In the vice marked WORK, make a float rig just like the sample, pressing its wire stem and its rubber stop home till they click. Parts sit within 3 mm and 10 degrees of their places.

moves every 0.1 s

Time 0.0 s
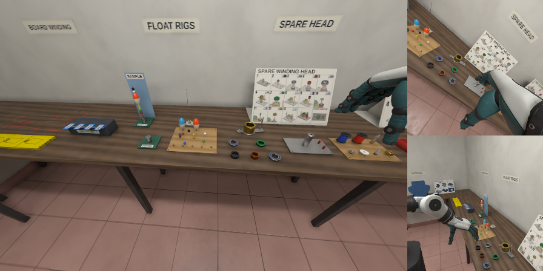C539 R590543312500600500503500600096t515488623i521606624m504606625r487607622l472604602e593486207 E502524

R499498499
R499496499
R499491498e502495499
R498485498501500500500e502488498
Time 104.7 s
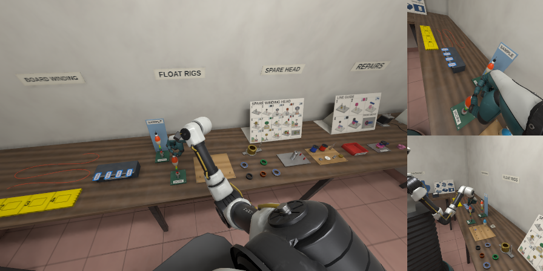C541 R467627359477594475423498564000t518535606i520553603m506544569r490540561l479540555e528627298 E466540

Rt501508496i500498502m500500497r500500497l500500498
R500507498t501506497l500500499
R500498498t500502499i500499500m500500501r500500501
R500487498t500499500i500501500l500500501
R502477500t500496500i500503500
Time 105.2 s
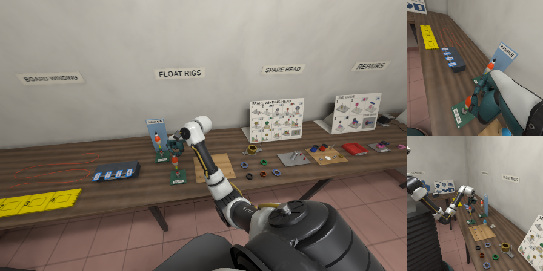C541 R468625358478594474423500564000t518535606i520553604m506544568r490540561l479540554e528626298 E466540

R507472502t500494501i500505500
R517478506t499490500i498512502m500500503r500500502l500500502
R527486511i497512503m500500504l501499502
R534492516i497509503m500500504r500500503l501499503
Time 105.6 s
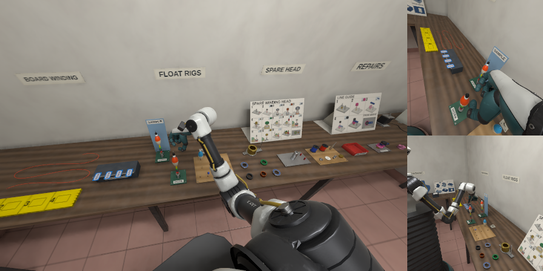C541 R474617361478594474423500564014t517525606i519564605m506544571r490540563l479539557e536622305 E466540

R535494516t500499500i499505502l500500502
R528496512r500500502
R518496508i500501501m500500501l500500501
R508497503r500500501
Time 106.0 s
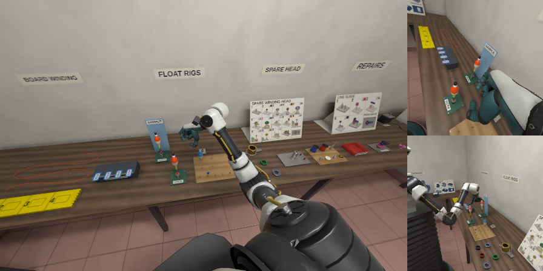C541 R485616366478594474423500564017t517524606i518569607m506544574r490540565l479539559e552617310 E466540

hold
hold
hold
hold
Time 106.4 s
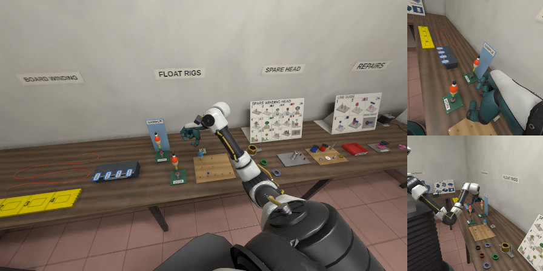C541 R486616367478594474423500564017t517524606i517569608m506544574r490540566l479539559e554616311 E466540

hold
hold
hold
hold
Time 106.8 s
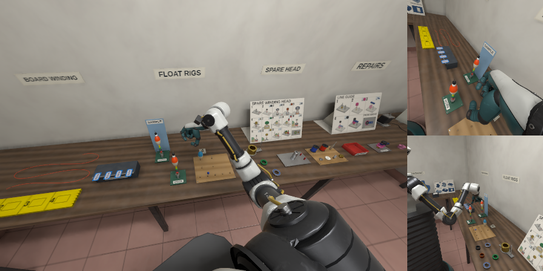C541 R486616367478594474423500564017t517524606i517569608m506544574r490540566l479539559e554616310 E466540

hold
hold
hold
hold
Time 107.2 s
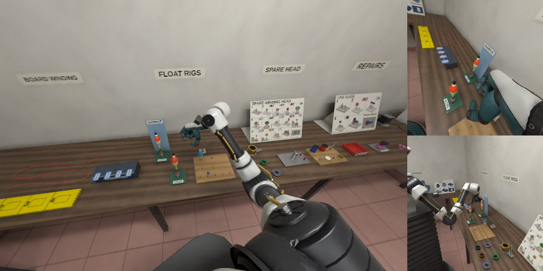C541 R486616367478594474423500564017t517524606i517569608m506544574r490540566l479539559e554616310 E466540

done
